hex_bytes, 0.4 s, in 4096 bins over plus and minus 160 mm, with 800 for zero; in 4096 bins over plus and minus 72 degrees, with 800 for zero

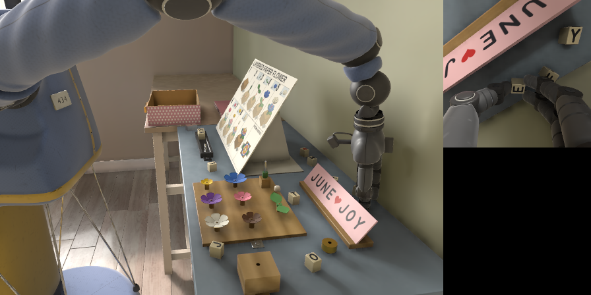R 345 404 680, 15 99 3, 45 -9 89, 18, tips 0 -20 177, 15 20 179, -15 21 179. Camera 1235, 0 38 93, 100 0 0

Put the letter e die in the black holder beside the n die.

8477EF5E37FC8017EBFBA800800800800800800800800800
